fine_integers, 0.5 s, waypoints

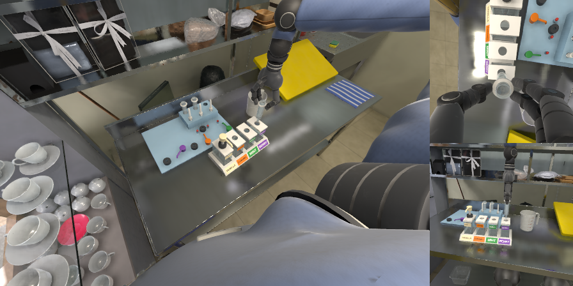R 609 -504 278, 0 0 -100, 97 25 0, 34, tips 0 -28 176, 15 29 178, -15 28 178. Head -24 53. Camera 123 -39 806, 55 -23 -80, -40 -92 0
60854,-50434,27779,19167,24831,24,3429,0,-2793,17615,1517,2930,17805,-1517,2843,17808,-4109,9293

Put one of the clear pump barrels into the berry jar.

60764,-50464,21449,19174,24827,23,1942,0,-2192,17515,1517,2230,17605,-1517,2311,17645,-4104,9282
